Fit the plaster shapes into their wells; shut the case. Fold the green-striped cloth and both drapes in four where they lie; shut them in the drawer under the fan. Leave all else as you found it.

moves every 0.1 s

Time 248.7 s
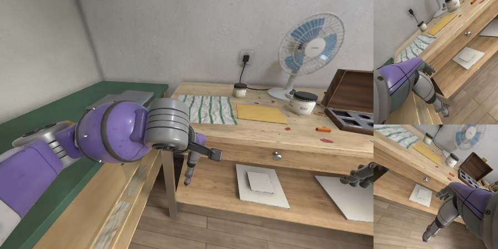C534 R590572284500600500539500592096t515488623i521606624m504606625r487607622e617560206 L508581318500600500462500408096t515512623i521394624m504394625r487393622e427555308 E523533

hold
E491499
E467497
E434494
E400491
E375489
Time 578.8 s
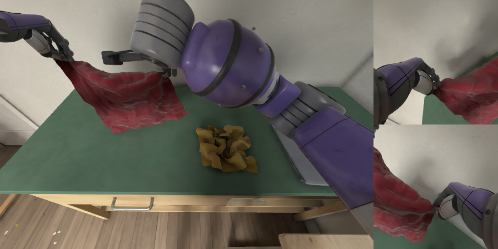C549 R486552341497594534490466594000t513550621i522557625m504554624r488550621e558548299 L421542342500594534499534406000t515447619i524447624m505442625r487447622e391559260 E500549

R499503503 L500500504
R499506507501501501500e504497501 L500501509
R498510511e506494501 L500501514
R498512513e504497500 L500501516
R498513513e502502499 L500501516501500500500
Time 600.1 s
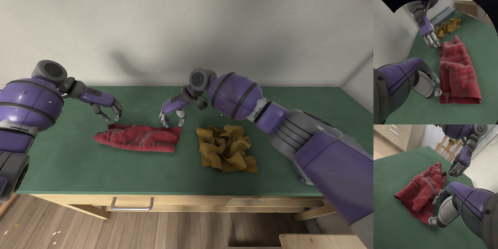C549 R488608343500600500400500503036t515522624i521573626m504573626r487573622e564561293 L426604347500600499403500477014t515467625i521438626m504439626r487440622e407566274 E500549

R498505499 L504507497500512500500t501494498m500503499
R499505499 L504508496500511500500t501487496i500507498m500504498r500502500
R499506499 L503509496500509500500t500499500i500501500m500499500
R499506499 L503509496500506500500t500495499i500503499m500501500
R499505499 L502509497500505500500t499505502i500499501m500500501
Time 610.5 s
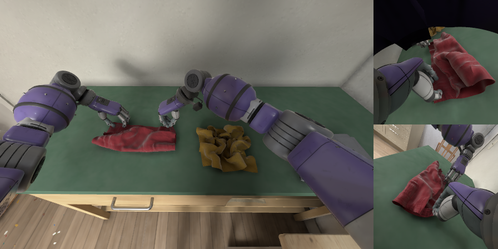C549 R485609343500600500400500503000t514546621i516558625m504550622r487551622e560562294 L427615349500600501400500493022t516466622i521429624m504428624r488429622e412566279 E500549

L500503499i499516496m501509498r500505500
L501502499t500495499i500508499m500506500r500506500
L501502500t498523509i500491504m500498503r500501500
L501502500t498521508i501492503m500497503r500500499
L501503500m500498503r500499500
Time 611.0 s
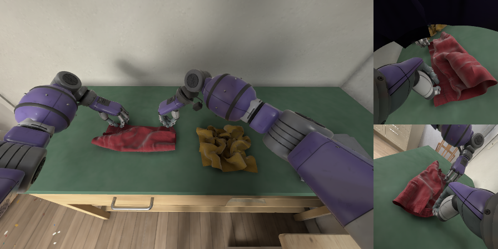C549 R485609343500600500400500503000t514546621i516558625m504550622r487551622e560562294 L427615349500600501400500493012t516465623i521439624m504435624r488433622e412567279 E500549

Lt499507502i500495502m499500502r500502500
L502504500t499506502i500495502
L502503500t500503501i500497501m500501501r500502500
Lt500497499i500499500r500506500
L502503500t501487496i500505499m500503499r500507500
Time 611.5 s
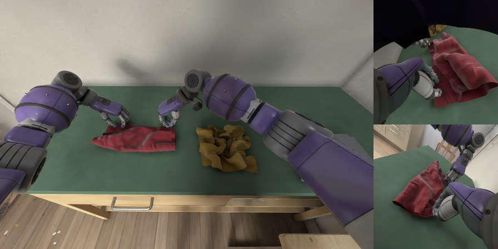C549 R485609343500600500400500503000t514546621i516558625m504550622r487551622e560562294 L428615349500600500400500493015t515468624i521437625m504438625r488436622e412567279 E500549

L502503500t502476491i499512496m500506497
Lt503473488i499515495m500507497
L501502500
L502501501t503486493m500504499r500501500
L502502501i500511496r500502500
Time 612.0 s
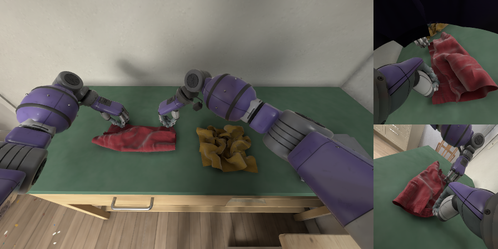C549 R485609343500600500400500503000t514546621i516558625m504550622r487551622e560562294 L429615348500600500400500493000t515450618i520444623m504445622r488442622e413567279 E500549

L502502501t503489496i500509497
R500500501 Lt500513506i500495503m500497503r500502500
L502502500t500509506i500498503m500500503r500505500
Lt501506504i500498502r500505500
Lt501500502i500500502m500502502r500505500
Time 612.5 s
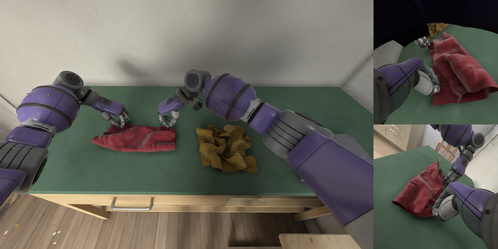C549 R485609344500600500400500503000t514546621i516558625m504550622r487551622e560562294 L429615349500600500400500493000t514458623i521446624m504446624r488447622e413567279 E500549

Lt501498501i500502501m500503501r500505500
Lt501497501m500504501r500505500
L500503500t501495500i500504500m500505500
Lt501494499i500505499m500506499
Li500506499m500505499
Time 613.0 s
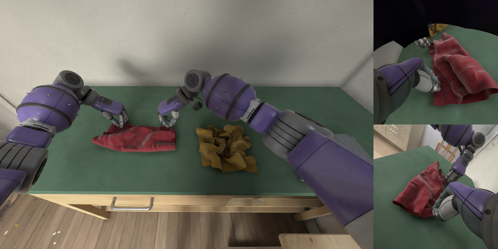C549 R485609344500600500400500503000t514546621i516558625m504550622r487551622e560562294 L429614349500600501400500493000t515458626i521448626m504451626r488453622e413567279 E500549

L500503500t501488496i500506498m500503498
Lt503476490i499513494m501506496
Lt505465483i498520491m501509495
Lt505466483m501509495
L501502500i497518491
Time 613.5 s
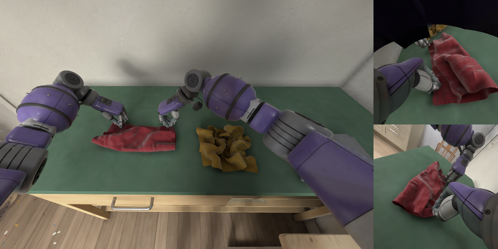C549 R485609344500600500400500503000t514546621i516558625m504550622r487551622e560562294 L429615348500600500400500493000t513453624i521450625m503452625r488453622e413567279 E500549

Lt506469484
Li498519491
hold
hold
L500503500i497518491
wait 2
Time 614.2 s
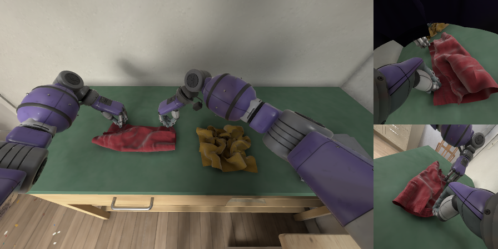C549 R485609344500600500400500503000t514546621i516558625m504550622r487551622e560562294 L429615349500600501400500493000t513452624i522451625m504452625r488453622e413567279 E500549

L500499500499501500500
L500495499
L500491500t504480490i497511494m501504496r500497500
L500490500t503494497i498505498m501500499r500496500
L501492500t502511501i500494500m500492501r500490500
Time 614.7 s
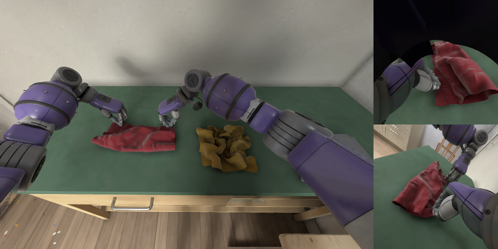C549 R485609344500600500400500503000t514546621i516558625m504550622r487551622e560562294 L429611348500600500400500494000t513453624i521447626m504450625r488450622e412566279 E500549

L501494500t502507501i501500500m500497501r500496500
L501496500t501511501i500492501m500492501r500492500
L501497500t501503501i500499500m500498500r500499500
L501499500t500507500i500494499m500493499r500494500
L501500500t500510499i500490499m500490499r500491500
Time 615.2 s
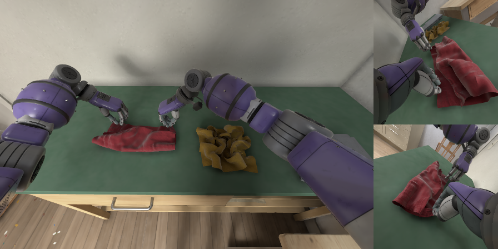C549 R485609344500600500400500503000t514546621i516558625m504550622r487551622e560562294 L430610348500600500400500494007t515464625i521442626m504442625r488442622e412566279 E500549

Lt500516500i500485500m500485500r500490500
Lt500518500i500483500m500483500r500487500
Lt500519500i500483500m500482500r500485500
Lt500515500i500486500m500485500r500481500
Lr500487500
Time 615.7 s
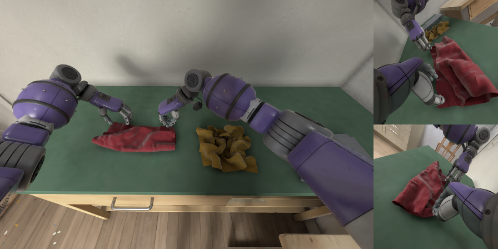C549 R485609344500600500400500503000t514546621i516558625m504550622r487551622e560562294 L430610348500600500400500494057t515489625i521417626m504417625r487418622e412566279 E500549

hold
Lr500498500
hold
L500503501
L500505502
L500507502
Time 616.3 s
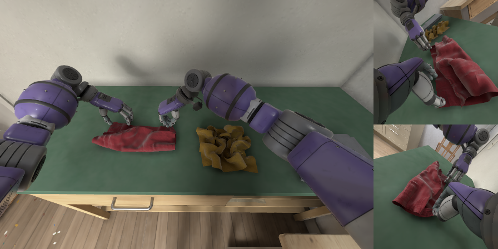C549 R485609344500600500400500503000t514546621i516558625m504550622r487551622e560562294 L430611349500600500400500494062t515492625i521415626m504414625r487415622e413566279 E500549

L500506501
L500504500
hold
hold
hold
L499501500
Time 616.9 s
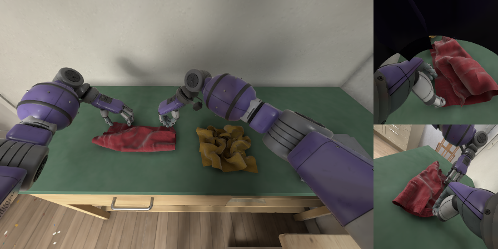C549 R485609344500600500400500503000t514546621i516558625m504550622r487551622e560562294 L430613349500600500400500494062t515492625i521415626m504414625r487415622e413566280 E500549

L499503500
L500504500
L501505500
L500505500
L500505500
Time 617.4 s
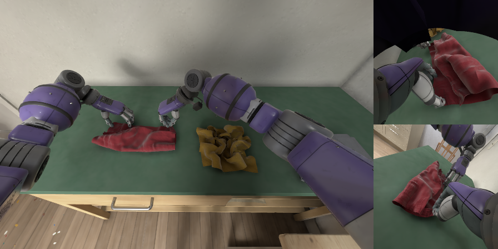C549 R485609344500600500400500503000t514546621i516558625m504550622r487551622e560562294 L430615349500600500400500494062t515492625i521415626m504414625r487415622e414567280 E500549

L500504500
L500505500
hold
Li499499500
Lt500496500i499502500m500501500r500504500
Lt501486499i499507500m500504500r500505500
L501505500t501475497i499513499m501507499r500505500
Lt502465493i499519497m501510498r500503500
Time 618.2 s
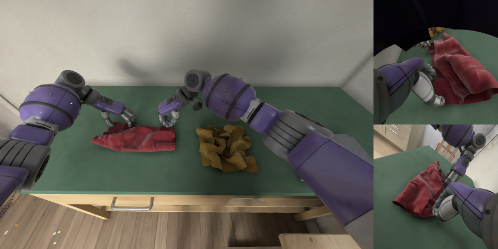C549 R485609344500600500400500503000t514546621i516558625m504550622r487551622e560562294 L430615349500600500400500494052t515485624i521417626m504418625r487419622e414567280 E500549

L501505500t502469492i499522496m500511498r500505500
Lt501486496i500519497m500510499r500509500
L499504499t500499500i500510499m500506500r500507500
Lt499512505i500500501m500499501r500502500
L499503499500500501500t498523506i500492502m500494502r500496500
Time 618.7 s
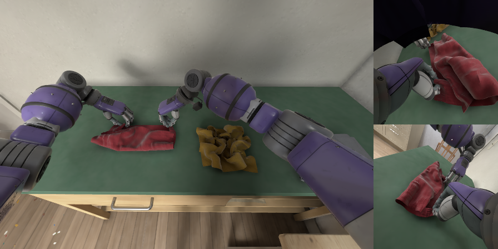C549 R485609344500600500400500503000t514546621i516558625m504550622r487551622e560562294 L431615349501600500400501494014t516460620i521433624m504430624r488427622e414567280 E500549

Lt499524505i500490502m500493502r500495500
Li501489501m500495501
Lt500514501i501488501m500496500
Lt500512501i501489501m500496500
Lt500512501
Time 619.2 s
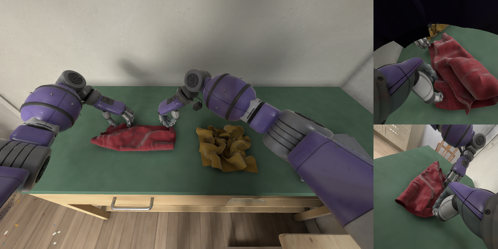C549 R485609344500600500400500503000t514546621i516558625m504550622r487551622e560562294 L431615349500600500400500494041t515480624i521424625m504422625r487422622e414567280 E500549

Lt499511501i500492501m500500501
Lt499510501i500492501
L500505500t500501500i500498500m499500500r500503500
Lt500491499i500504499m500501499r500505500
Lt501481497i500509499m500504499
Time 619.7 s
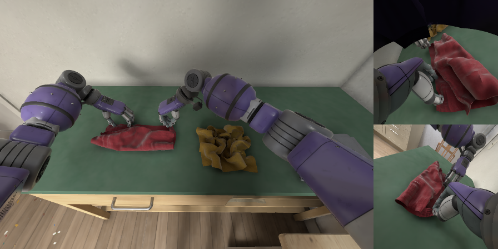C549 R485609344500600500400500503000t514546621i516558625m504550622r487551622e560562294 L431615349500600500400500494048t515485624i521422625m504421625r487425622e414567280 E500549

L501505499t502472494i499515498m500507499
Lt503468491i499518497m500508499
Lt502480494i499517497m500508499r500503500
L499504500t500494499m500506499r500506500
L499504500t499505504i500506500m500503500r500507500
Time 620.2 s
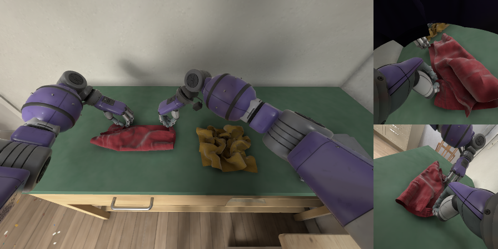C549 R485609344500600500400500503000t514546621i516558625m504550622r487551622e560562294 L432615349501600500400501494003t517452617i520436623m504432624r487430622e414568280 E500549

L499505500t499508504i500503500
L499505500t499513504i501499501m500499501r500500499
Lt499517504i501495501m500498501r500496500
Lt499516503i501493501m500497501
Lt499512502i500492502
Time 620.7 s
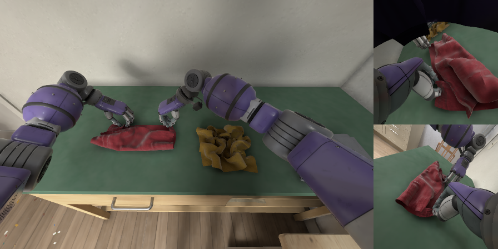C549 R485609344500600500400500503000t514546621i516558625m504550622r487551622e560562294 L432615350501600500400501494017t516466622i521436624m504432624r487431622e414567280 E500549

Lt499513502i500492502m500497501
L500505499t499511502i500494502m500500501r500501500
Lt499507502m500498501r500503500
Lt500498500i500499500m500501500r500505500
Lt501492499i500502500m500501500
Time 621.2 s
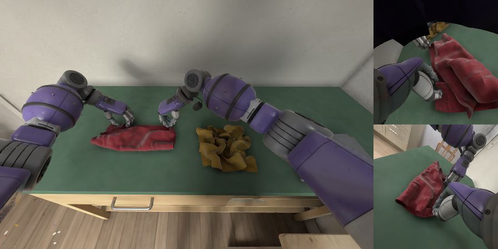C549 R485609344500600500400500503000t514546621i516558625m504550622r487551622e560562294 L432615349500600500400500494023t515471623i521435624m504431625r487433622e414568280 E500549

Lt501483496i500507499m500504499r500503500
L501505500t503474491i500512497m500507498
Lt503475490i500515495m500508497r500502500
L499505499t502485494i499513496m500507498r500503500
L499504499t501491496i499513496m500505499r500504500
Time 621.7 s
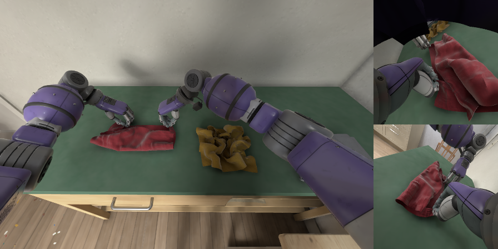C549 R485609344500600500400500503000t514546621i516558625m504550622r487551622e560562294 L433615350501600500400501494000t517450617i521439624m504440622r488437622e414568280 E500549

L499505499t501493497
Lt501490496i500515495m500503500r500504500
L499505499t501491496
L500505499t501489495i499516495m500503500
Lt501489494i499517494m500503499r500502500
L500506499t502488494m500503499r500502500
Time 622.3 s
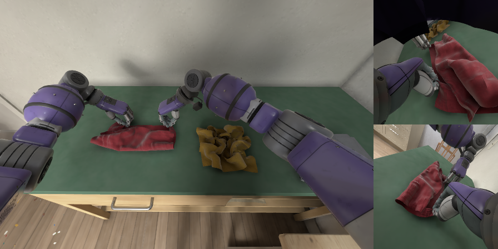C549 R485609344500600500400500503000t514546621i516558625m504550622r487551622e560562294 L433615350501600501400501494000t516449618i521440624m504445622r488443622e415568280 E500549

L500506499t502487494i499517494r500502500
Lm500503500
L500505498i498517494r500501500
Lt503487493i499518493m501503499r500502500
L500506499t503486493m501504499
Li499518493r500502500
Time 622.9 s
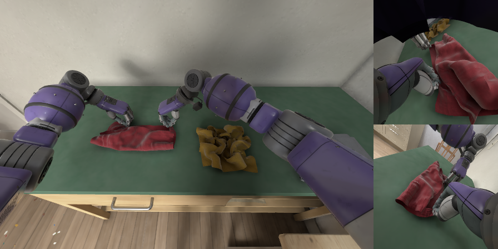C549 R485609344500600500400500503000t514546621i516558625m504550622r487551622e560562294 L434615350501600501400501494000t516448618i523443625m504446623r488446622e415568280 E500549

L499505498
Li497517493m500504498
Lt503485492r500501500
hold
Li498518493m500504498
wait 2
Lt503485492m501505498r500501500
hold
Lt503485492
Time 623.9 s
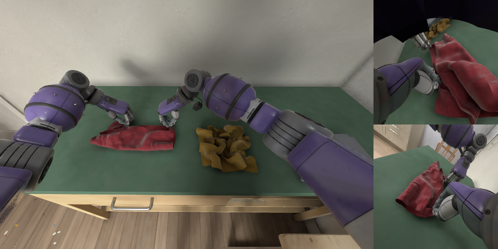C549 R485609344500600500400500503000t514546621i516558625m504550622r487551622e560562294 L434615350501600501400501494000t516447619i524444625m505447623r488448622e415568280 E500549

R500499500 L498503498
R500496499 L498500497i496517493
R500492499500501500500 L499494497
R500490499500502500500 L500488498499500501500t503485491m500506497r500501500
R500489499500502500500 L500485498500499501500i497517492
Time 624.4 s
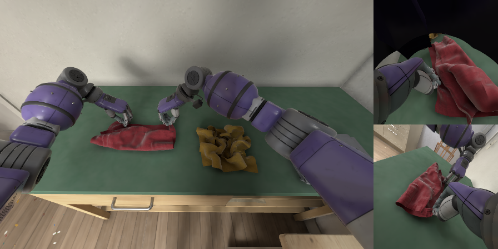C549 R485606343500600500400500505000t514546621i516558625m504550622r487551622e561561294 L434611349499600499400499494000t515446618i523445625m504446624r488449622e414568279 E500549

R500488499500502499500 L500485496500497501500t504485492
R500488498 L500485495500496500500
R500488498500502500500 L500484495500495500500
R500489499 L500485494500494500500i496512494
R500489499500502500500 L500485494500494500500
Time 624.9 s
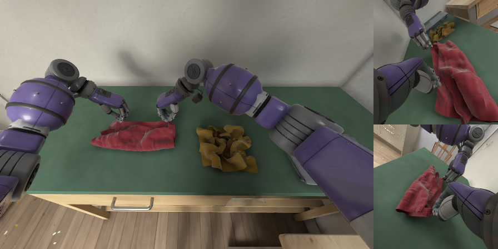C549 R485599342500600500400500508000t514546621i516558625m504550622r487551622e563559294 L434603346499600500401499485000t514444618i522451623m504446624r488449622e410569275 E500549

R499489498500502500500 L500486494499494499500
R500488498 L500486494499494499500
R500488498500502500500 L500485494500494500500
R500489499 L500486494500495500500
R500490499500502500500 L500487494500495500500
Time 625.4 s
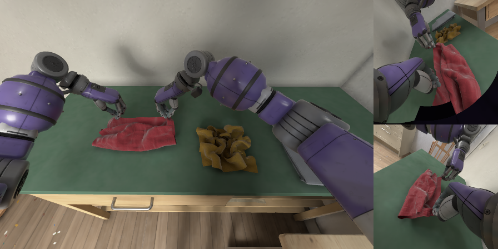C549 R485593342500600500401500511000t514546621i516558625m504550622r487551622e564557295 L434595343499600499403499475000t513444618i521450623m503445624r488449622e406569272 E500549

R500491499 L500488495500495500500
R500492499500501500500 L501491496500496500500
R500494499 L500494497
R500497500 L500496499500499500500
L500498500500499500500
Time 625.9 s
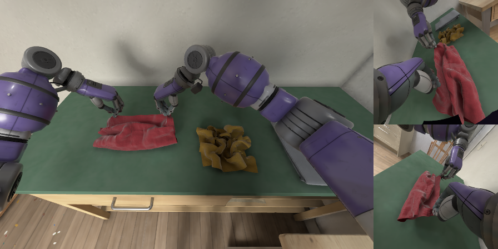C549 R485590341500600500401500512000t514546621i516558625m504550622r487551622e565555295 L434591341499600500405499470000t513444618i521450623m503445624r488449622e404569270 E500549

hold
hold
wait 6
R500495500e500497499 L500495500e500494500
R500486500501500500500e496493496 L500486500501500500500e500486499
R500477501e492488493 L500477501e502477499
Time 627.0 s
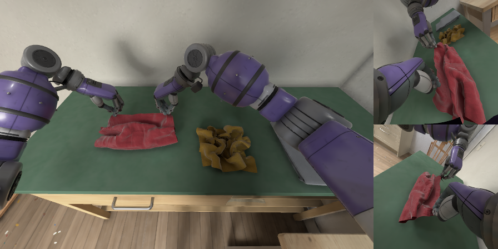C549 R485589342500600501401500512000t514546621i516558625m504550622r487551622e564556296 L434591342499600500405499469000t513444618i521450623m503445624r488449622e404568270 E500549

R500472501501500500500e490483492 L500472501501500500500e503472499
R500470500501500500500e491480492 L500470500e503471499
R500472500e491478491 L500472500501500500500e504472498
R500477500501500500500e491478490 L500477500e505473497
R500479500e491476489 L500479500e506472497
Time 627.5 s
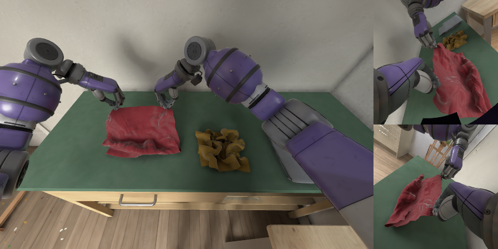C549 R485587349500600503401500512000t514546621i516558625m504550622r487551622e559558298 L434588349499600502405500469000t513444618i521450623m503445624r488449622e406566276 E500549

R500481500e489477488 L500481499e507472497
R499481499e486476487 L500481500e509472497
R500485499499501500500e484477485 L500486500499500500500e511472497
Re482480484 L500495499498500500500e514474497
R500504499498500500500 L500503499498500500500
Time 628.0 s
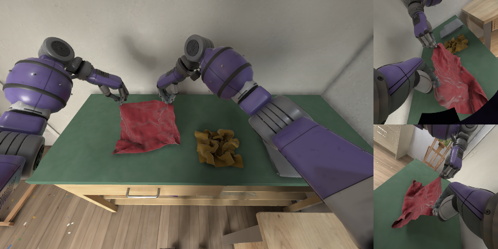C549 R485591359500600502401500513000t514546621i516558625m504550622r487551622e552559301 L434593359500600501405500469000t513444618i521450623m503445624r488449622e411564285 E500549

R500507500 L500506499
hold
hold
R500495500
hold
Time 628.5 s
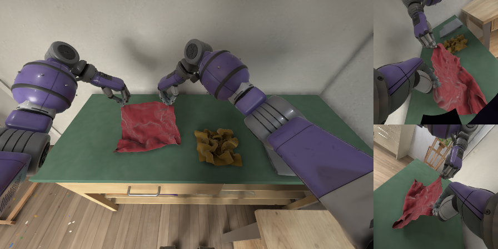C549 R485594360500600501401500513000t514546621i516558625m504550622r487551622e551559301 L434595360499600499405499469000t513444618i521450623m503445624r488449622e412564286 E500549

hold
R500496497 L500495498501498499500
R501492493500501501500 L500491494501497498500
R501488489500502502500 L499488489502495497500
R500485487500502502500e510509496 L499485486502494496500
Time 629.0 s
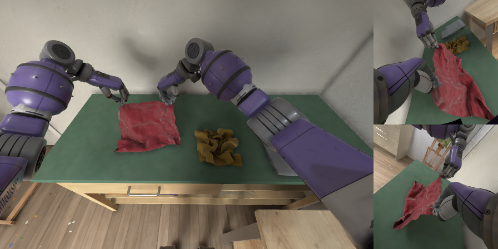C549 R485591357499600501401499514000t514546621i516558625m504550622r487551622e553560300 L434592358502600501406502465000t513443618i521450623m503445624r488449622e410566283 E500549

R500484486500502502500e509508496 L499484485502493496500
R500485486500502502500 L499484486502493496500
R501484485501502503500 L499483486502493495500
R501486485500502503500 L500484486502494495500
R500485485500502502500 L500484486502493495500
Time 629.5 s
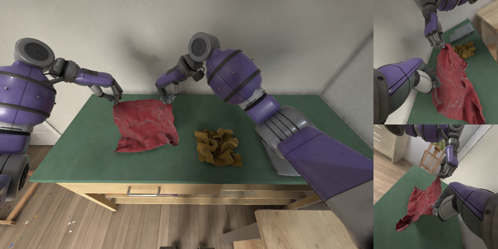C549 R485583350494600502402494518000t514546621i516558625m504550622r487551622e559564298 L434584350509599506412511454000t513443618i521450623m503445624r488449622e403570274 E500549

R500484486500503502500 L499484486502493496500i499511495
R500485486500503502500 L499485486502493496500
R501485487500502502500 L499485486502493496500
R501485487500502502500 L499484486502493496500
R500485486500502502500 L499484486502494496500
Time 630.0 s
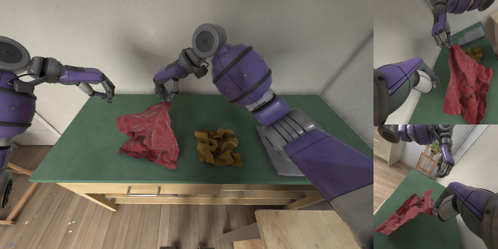C549 R485575342491600503403490523000t514546621i516558625m504550622r487551622e563565297 L434576343515598512420519443000t514443617i522451623m504445624r488449622e399573265 E500549

R500487489500501502500 L500487489502495497500
R500493495 L500493495
hold
hold
L500500500t504492496i498508496m501506498
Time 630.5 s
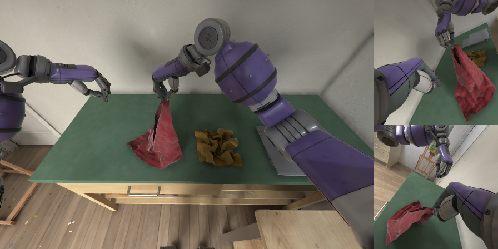C549 R485572339489599503403489524000t514546621i516558625m504550622r487551622e563565297 L434572340517598514423522440000t514443617i522451623m504445624r488449622e397573262 E500549

Lt502500499i499504499m501504499
Lt500508502i500499501m500501500
R500500500 Lt499514504i500496503m500500501
Li501496503
Lt499511503i501495503
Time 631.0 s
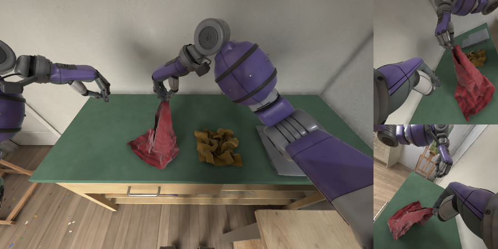C549 R485572339489599503403489523000t514546621i516558625m504550622r487551622e563565297 L434572340517598514423522440000t514447618i523450625m503447624r488449622e397573262 E500549

Lt499510503
Lt498510502i501496501
Li501496501
hold
Lt498509502
